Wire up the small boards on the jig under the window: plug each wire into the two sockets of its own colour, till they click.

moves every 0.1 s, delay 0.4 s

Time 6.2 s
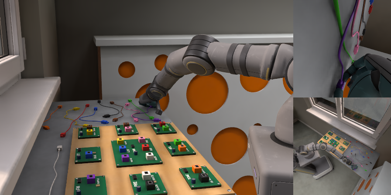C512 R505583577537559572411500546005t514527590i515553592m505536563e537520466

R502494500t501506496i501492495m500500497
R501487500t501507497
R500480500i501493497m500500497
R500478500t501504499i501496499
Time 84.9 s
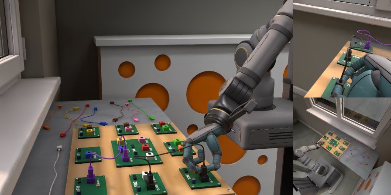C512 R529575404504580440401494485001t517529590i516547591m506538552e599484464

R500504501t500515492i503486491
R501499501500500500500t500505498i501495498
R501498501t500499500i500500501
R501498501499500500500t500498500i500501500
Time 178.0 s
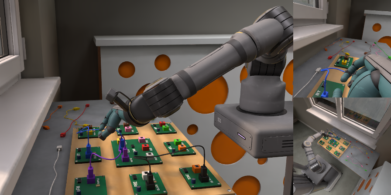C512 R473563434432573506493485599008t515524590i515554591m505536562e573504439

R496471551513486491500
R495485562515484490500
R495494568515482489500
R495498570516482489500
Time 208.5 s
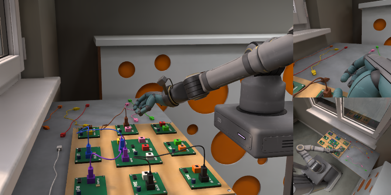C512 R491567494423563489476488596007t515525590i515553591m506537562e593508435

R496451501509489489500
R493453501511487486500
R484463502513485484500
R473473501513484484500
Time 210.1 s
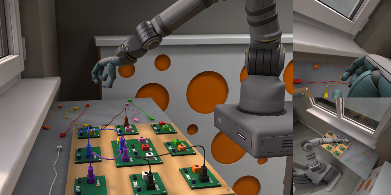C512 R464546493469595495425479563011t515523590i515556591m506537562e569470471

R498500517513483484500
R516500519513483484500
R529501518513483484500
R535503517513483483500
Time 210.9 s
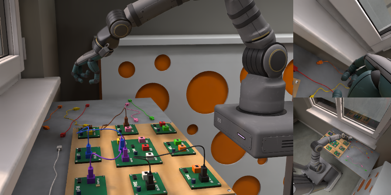C512 R456545499500599517405495530011t515523590i515556591m506537562e554472486

R504548502511486486500
R501553500509489489500
R500550499506493493500
R500544500503496496500
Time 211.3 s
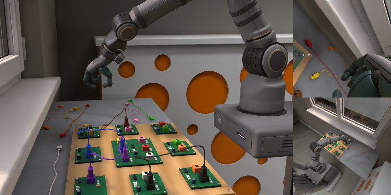C512 R464551503512594532401508513011t515523590i515556591m506537562e556470488

R500533500
R500524500
R500515500
hold
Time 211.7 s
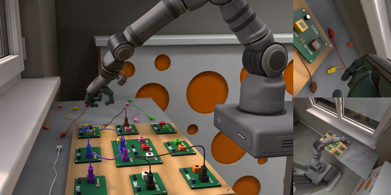C512 R465566504519588543402519503011t515523590i515556591m506537562e549476486

hold
hold
hold
R501506504
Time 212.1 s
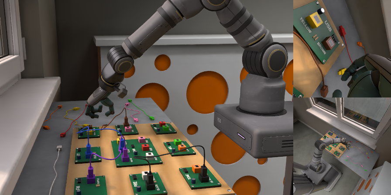C512 R465573504519588543402520502011t515523590i515556591m506537562e545480484

R503512507
R504517509499500499500
R505518509
R504516508
R503514506
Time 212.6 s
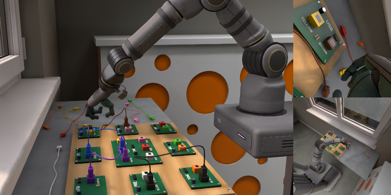C512 R465574504519588543402520502011t515523590i515556591m506537562e545480484

R502511505
R501510504
hold
hold
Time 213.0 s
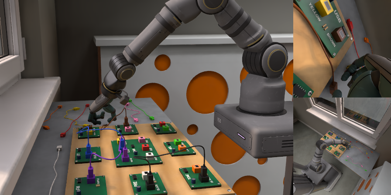C512 R466580506520588542402521502011t515523590i515556591m506537562e543482484

hold
hold
Rt500502500i500498500
Rt500505500i500495500
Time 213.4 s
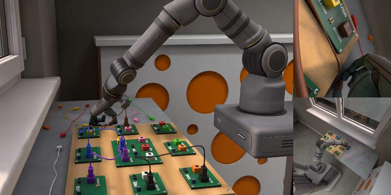C512 R467582508520588543402521502011t515523590i515556591m506537562e542483483

hold
Ri500495500
Ri501495500
Rt500501500i501495500
Rt500499499i500499499
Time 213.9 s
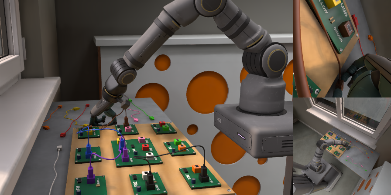C512 R467583508520588542402521502007t515525590i515553591m506537562e542483483

Rt500503498i500497497m500500498
Rt501507496i501494496m500500497
hold
Rt501508497i501492497m500500497
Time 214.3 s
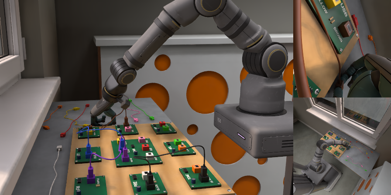C512 R467583508520588542402521502004t514527591i515549592m506537562e542483483

hold
Rt501509497i502491496m500500497
hold
hold
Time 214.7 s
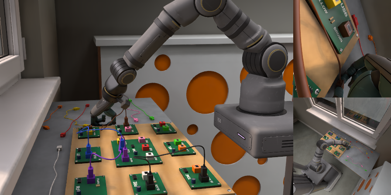C512 R467583508520588542402521502003t515527589i515549591m506537559e542483483

Rt501509496m500500498
hold
R500496500
R500492500m500501498
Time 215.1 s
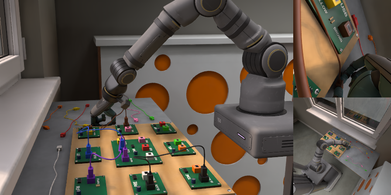C512 R467583508520588542402521502003t515528590i516549592m506537556e542483483

R500485501
R500479501
R500478501
R500480501
hold
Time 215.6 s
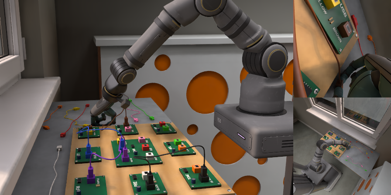C512 R467582508520588542402521502003t515528590i517549592m506537554e542483483

R500492501
R500497500
hold
hold
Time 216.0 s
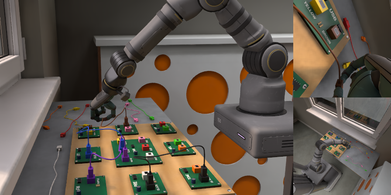C512 R467576508520588542402521502003t515528590i517549592m506538553e545480485

hold
hold
R500491501
R500482501499501501500
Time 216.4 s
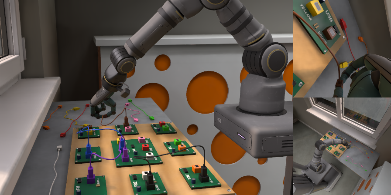C512 R467574508520588542402521502003t515528590i517549592m506538553e546479486

R500473501497506504500
R501468501493511508500
R501468502491515511500
R501469502489518513500
R501471503489519514500
R501473502488519514500
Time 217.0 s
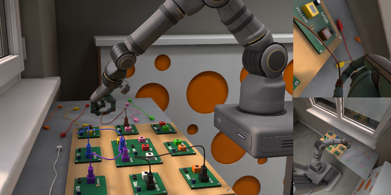C512 R467570508519589542402520503003t515528590i517549592m506538553e547477486

R501473502489519515500t502509496
R501474502488519514500
R501474501489520514500
R500475500488520514500
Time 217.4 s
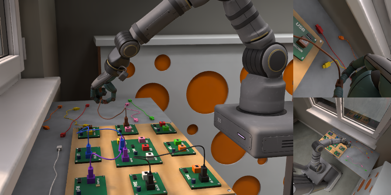C512 R467561508514594530402509518003t515528590i517549592m506538553e553473487

R498476497489520515500
R497478493488520515500
R494483488489519514500
R492487483488519514500
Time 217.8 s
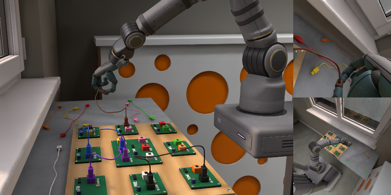C512 R467554508504599516407498537003t515528590i517549592m506538553e559469487

R491493481489519514500
R490496479488519515500
R490499478488520515500
R490501478488520515500
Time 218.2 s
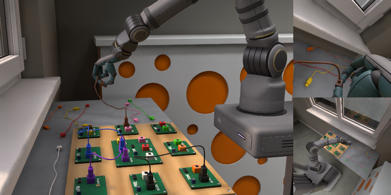C512 R466547506491599504418490556003t515528590i517549592m506538553e563467485

R490503478488520515500
R491506479489519515500
R492509480489519515500e496516471
R492513482489519514500e496518470
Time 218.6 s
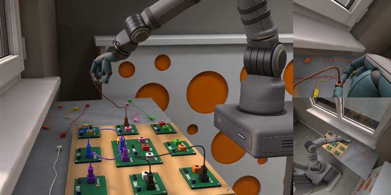C512 R463545499476597496432487572003t515528590i517549592m506538553e564469480

R494517485488520514500
R495521488488520514500
R497524491488520515500
R498526494488519515500
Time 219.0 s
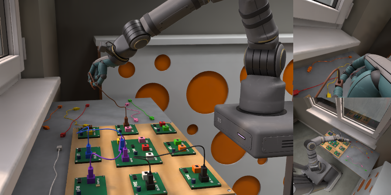C512 R460546493460591491451487586003t515528590i517549592m506538553e563473471

R500532497489518514500
R500537499491515512500
R501539500494511508500
R500537501
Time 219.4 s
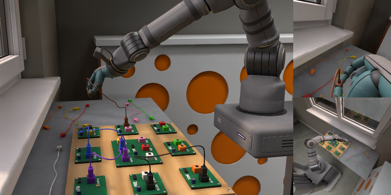C512 R457552488445583490471493595003t515528590i517549592m506538553e562479462

R500531501
R500524502
R500515501
hold
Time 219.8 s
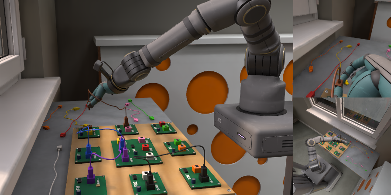C512 R457561487433574492488500599003t515528590i517549592m506538553e560490452

hold
hold
Rt503509496
hold
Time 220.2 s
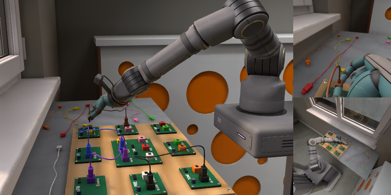C512 R457570487432573493490501600003t515528590i517549592m506538553e558496449

hold
R500501501500498500500
R499502501501497500500
R499503501502495500500
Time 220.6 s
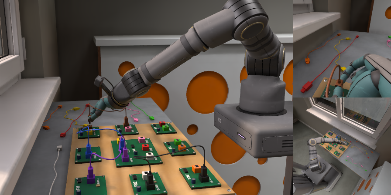C512 R457571487432573493490501600003t516528590i517549592m506538553e558497449

R498503500503495500500
R499503500
R499503500
R500503501
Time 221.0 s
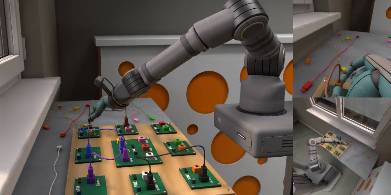C512 R457571487432573492489501599003t517527590i517548592m506538553e558497449

R500503501
hold
hold
R499501501
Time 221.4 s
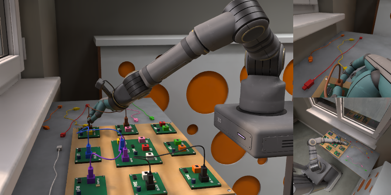C512 R457572487433573491485498599003t517527590i517548592m506538553e558498448

hold
hold
hold
Rt501514493i502486491
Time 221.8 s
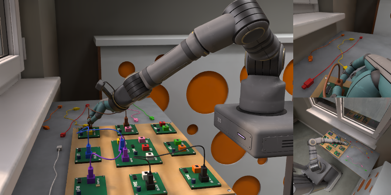C512 R457573487432573491485498599003t517528590i517548592m506538553e558499447

R500501501t501519489i503482487
R500502501501498500500
R500503500503497500500t501520488i504481487
R500505501504496500500
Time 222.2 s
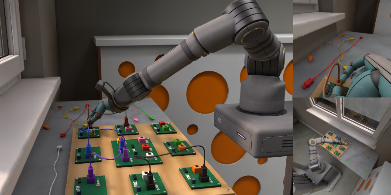C512 R457573487432573491485498599003t517527590i517548592m506538553e558499447

R500506501504495500500
R500507501504495500500
R500508500504496500500
R500507500503497500500
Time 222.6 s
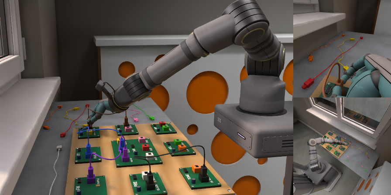C512 R457573487432573491484498599003t517527590i515548592m506538553e558500447

R500507501
R500507501
R500508501
R500509501
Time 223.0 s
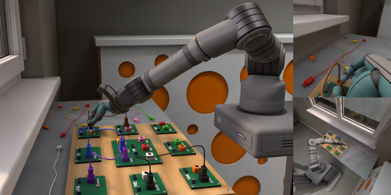C512 R457574487433573491479493598003t518527590i516548592m506538553e559502445

R500510500
R499512500
R499512500
R499512500
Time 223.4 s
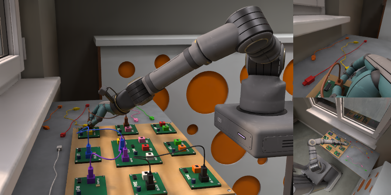C512 R457574487432573491478492597003t518527590i516548592m506538553e559504444

hold
hold
R499505500t499515492i503485490
R500499499500500500500t499506498i501494497
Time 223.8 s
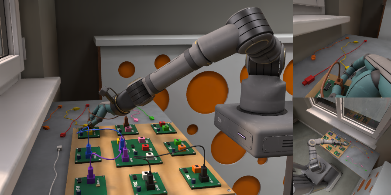C512 R457575487432573491478492597003t519528590i516548592m506538553e559505444

R500498499t500499500i500500501
Rt500498500i500501500
R500498499t500497500i500502500
R501498500t500497501i500502500
R503495500t500499500
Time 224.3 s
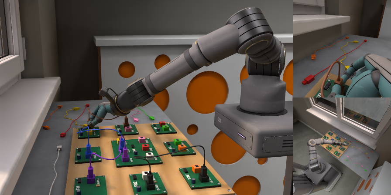C512 R457575487432573491478492597003t520528589i516548592m506538553e559504444

R506490501t500501500i500501499
R510483502
R514478503
R515477503i500501500m500500501
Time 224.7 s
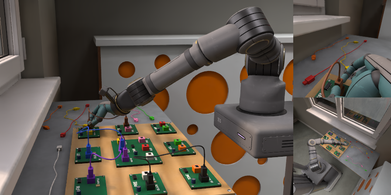C512 R457575487432573491478492597007t520525590i516551592m506538553e560504444

R513479503t497500500i499502500m500499504
R509485502m500500505
Rt496499500m500500505
Rm500500505
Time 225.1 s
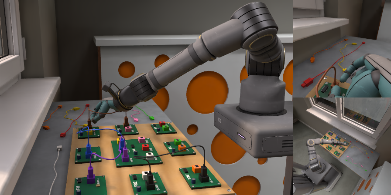C512 R459571487432573491478492597007t519526590i516552591m506538553e563501444

R500499501499500500500
Rt499500501m500499503
hold
hold
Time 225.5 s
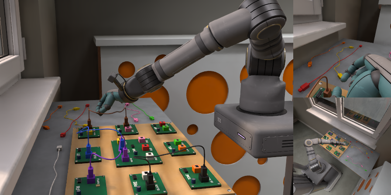C512 R463565488432573491478492597007t517526590i515554591m506537558e566496445

Rt500497503i499503505
Rt500488511i498514512
Rt501475514i498527513
Rt500473510i499527507
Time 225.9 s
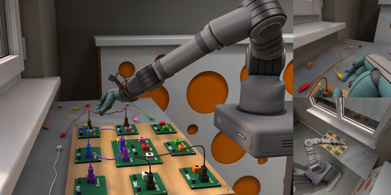C512 R463565488432573490478493597008t515525591i515554591m506536562e567496445

Rt499476502i501520500
Rt498487498
Rt498494498
Ri500501500
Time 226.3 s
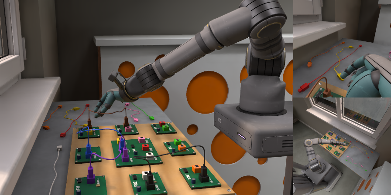C512 R463565488432573490478493597036t515508604i512576606m506536562e567496445

R499499501t499506501i499498501
R499494501t499510501i499496501
R499486501t500509501i500496501
R500476500500500498500t500506500i500495500
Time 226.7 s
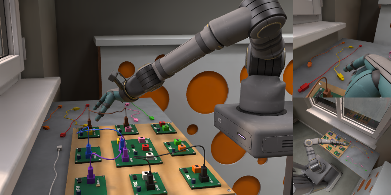C512 R463565488432573490478493597060t513490603i513589604m506536562e567496445

R500469500500500497500t500505500i500497500
R498463497500500495500t500506500i500500499
R495460493500501493500t500506500i500502499
R491461485500501491500t500506500i500503498
